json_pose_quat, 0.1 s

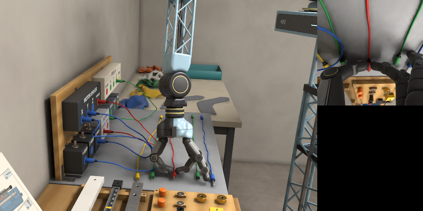R 646 241 16, 1 28 -96, -97 24 6, 5, tips 0 -17 159, 30 101 173, 0 11 160, -30 97 175. Base. Camera 879 1143 529, -18 -94 -30, -98 18 4
{"arm": {"position": [0.646, 0.241, 0.016], "rotation": [0.091, -0.606, 0.783, 0.110], "gripper": 0.005, "thumb": [0.000, -0.017, 0.159], "index": [0.030, 0.101, 0.173], "middle": [0.000, 0.011, 0.160], "ring": [-0.030, 0.097, 0.175]}, "base": [0.000, 0.000, 0.000]}

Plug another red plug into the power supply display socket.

{"arm": {"position": [0.644, 0.241, 0.010], "rotation": [0.104, -0.608, 0.781, 0.099], "gripper": 0.000, "thumb": [0.000, 0.002, 0.146], "index": [0.030, 0.100, 0.174], "middle": [0.000, -0.018, 0.140], "ring": [-0.030, 0.100, 0.174]}}
